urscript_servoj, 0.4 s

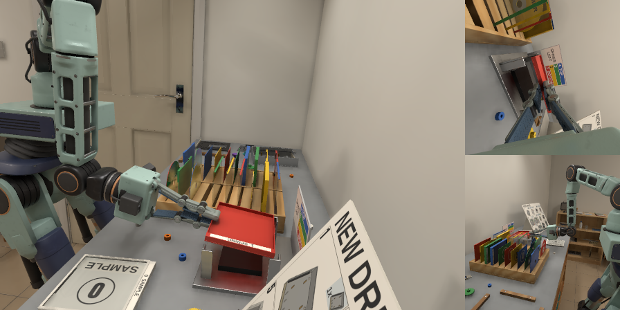R joints 45 66 -3 120 134 84 -93, 532 -254 890, 98 0 -21, 21 1 98, 8. Torso joints 411. Base. Camera 628 -742 1178, -11 95 -29, 99 14 7
servoj([0.7902, 1.1552, -0.0489, 2.0887, 2.3331, 1.4645, -1.6222])
rq_move(241)
set_torso([0.411])
set_base([0.000, 0.000, 0.0000])

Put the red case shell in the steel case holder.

servoj([0.7968, 1.2713, -0.0441, 2.0048, 2.3347, 1.4918, -1.6429])
rq_move(255)
